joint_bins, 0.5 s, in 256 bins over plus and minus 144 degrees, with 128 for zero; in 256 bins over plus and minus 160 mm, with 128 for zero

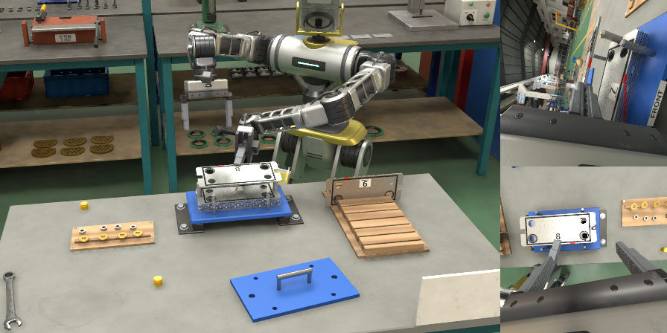R joints 108 13 -91 50 101 -87 -10, 608 -74 265, 22 17 -96, 74 -67 5, 110. L joints 85 -1 -111 86 11 -102 27, 568 -3 139, 94 31 -15, -13 -10 -99, 3. Torso joints 403. Base. Camera 2046 847 1002, -78 -43 -45, -48 88 1

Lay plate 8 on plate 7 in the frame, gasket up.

128 128 128 128 128 128 128 255 127 127 127 127 127 128 128 0 128 128 128 128
